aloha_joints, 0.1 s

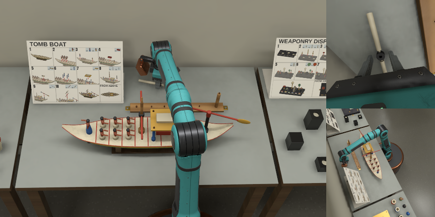R joints 2 10 96 0 74 -68, 750 -27 22, 0 0 -100, -91 42 0, 46. Camera -588 331 1696, 57 -17 -81, -22 -97 5
[0.040, 0.174, 1.678, 0.002, 1.288, -1.180, 0.41]

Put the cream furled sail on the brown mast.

[0.040, 0.176, 1.689, 0.002, 1.274, -1.180, 0.41]
